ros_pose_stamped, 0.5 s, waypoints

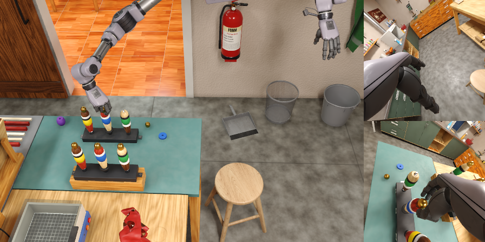R 341 -701 217, -12 -9 -99, 78 60 -15, 34, tips 15 22 124, 23 71 125, 5 72 125, -11 40 66, -27 38 59. L 418 341 434, 0 0 -100, -100 0 0, 96, tips 15 12 123, 26 -105 124, 5 -106 125, -16 -106 122, -40 -102 103. Base. Camera 1669 -508 1482, -67 10 -73, 19 98 -5
right_pose: {position: {x: 0.3410, y: -0.7010, z: 0.2166}, orientation: {x: -0.440, y: -0.895, z: 0.068, w: 0.033}}
right_gripper: {position: 0.0342}
right_thumb: {thumb_x: 0.0148, thumb_y: 0.0222, thumb_z: 0.1243}
right_index: {index_x: 0.0227, index_y: 0.0714, index_z: 0.1253}
right_middle: {middle_x: 0.0050, middle_y: 0.0715, middle_z: 0.1252}
right_ring: {ring_x: -0.0113, ring_y: 0.0401, ring_z: 0.0659}
right_little: {little_x: -0.0271, little_y: 0.0379, little_z: 0.0593}
left_pose: {position: {x: 0.4180, y: 0.3408, z: 0.4335}, orientation: {x: 0.707, y: -0.707, z: 0.000, w: 0.000}}
left_gripper: {position: 0.0960}
left_thumb: {thumb_x: 0.0150, thumb_y: 0.0120, thumb_z: 0.1231}
left_index: {index_x: 0.0259, index_y: -0.1054, index_z: 0.1244}
left_middle: {middle_x: 0.0050, middle_y: -0.1062, middle_z: 0.1253}
left_ring: {ring_x: -0.0161, ring_y: -0.1064, ring_z: 0.1217}
left_little: {little_x: -0.0397, little_y: -0.1020, little_z: 0.1032}
base: {forward: 0.0000, left: 0.0000, turn_left: 0.000}

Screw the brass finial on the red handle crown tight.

right_pose: {position: {x: 0.3404, y: -0.7015, z: 0.2165}, orientation: {x: -0.440, y: -0.894, z: 0.070, w: 0.033}}
right_gripper: {position: 0.0216}
right_thumb: {thumb_x: 0.0149, thumb_y: 0.0248, thumb_z: 0.1244}
right_index: {index_x: 0.0223, index_y: 0.0621, index_z: 0.1253}
right_middle: {middle_x: 0.0050, middle_y: 0.0621, middle_z: 0.1252}
right_ring: {ring_x: -0.0115, ring_y: 0.0401, ring_z: 0.0653}
right_little: {little_x: -0.0274, little_y: 0.0379, little_z: 0.0594}
left_pose: {position: {x: 0.4179, y: 0.3408, z: 0.4335}, orientation: {x: 0.707, y: -0.707, z: 0.000, w: 0.000}}
base: {forward: 0.0000, left: 0.0001, turn_left: 0.000}
